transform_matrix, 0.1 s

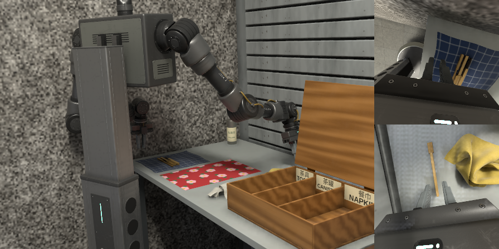R 541 -524 71, -8 -31 -95, -96 28 -1, 28. L 311 211 96, 6 13 -99, 90 -43 0, 16. Base. Camera -1255 -1229 639, 79 58 -21, 58 -81 -6
right matrix: -0.265 -0.961 -0.082 0.541 -0.909 0.277 -0.312 -0.524 0.323 -0.009 -0.946 0.071; gripper: 0.028
left matrix: 0.426 0.903 0.059 0.311 0.894 -0.430 0.127 0.211 0.140 -0.001 -0.990 0.096; gripper: 0.016
base: 0.000 0.000 0.000

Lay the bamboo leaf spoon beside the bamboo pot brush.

right matrix: -0.301 -0.950 -0.080 0.540 -0.918 0.311 -0.247 -0.533 0.260 -0.001 -0.966 0.061
